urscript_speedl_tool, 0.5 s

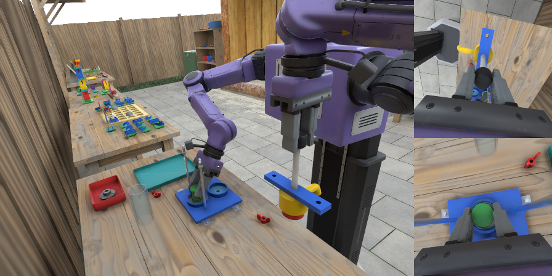R -81 468 639, -49 82 -29, -50 0 86, 38. L 150 199 396, 0 100 0, -87 0 -50, 31. Base. Camera 525, -4 41 91, 100 10 0

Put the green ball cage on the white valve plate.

speedl(in_tool([0.008, 0.000, -0.010, 0.00, 0.00, 0.00]), a=5) # right
rq_move(115) # right
speedl(in_tool([0.000, 0.000, 0.000, 0.00, 0.00, 0.00]), a=5) # left
rq_move(255) # left
set_base([0.000, 0.000, 0.000])
